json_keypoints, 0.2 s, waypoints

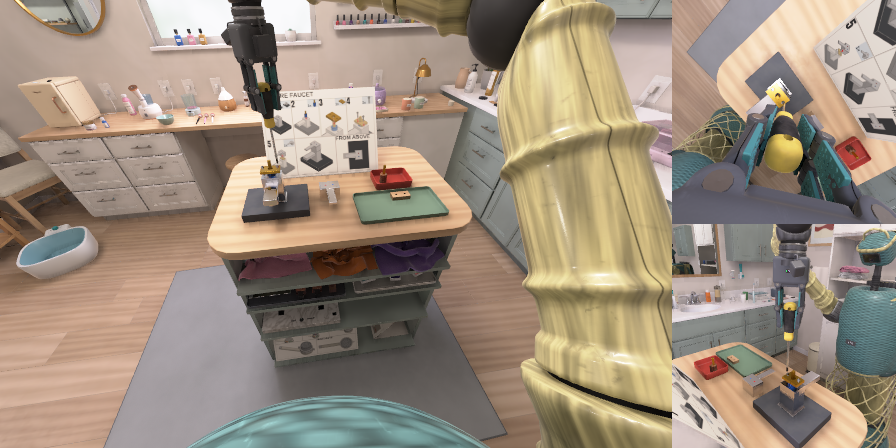R 775 116 309, 0 1 -100, 65 -76 -1, 31. Base. Camera 132 -34 463, 76 -2 -65, -4 -100 -2
{"arm": {"points": [775.1, 114.9, 429.0, 758.4, 134.7, 309.2, 791.3, 96.4, 308.9]}, "base": [0.0, 0.0, 0.000]}

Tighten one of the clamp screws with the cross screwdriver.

{"arm": {"points": [773.7, 115.7, 429.2, 754.4, 124.0, 309.3, 792.3, 108.6, 309.1]}, "base": [0.1, 0.0, 0.000]}
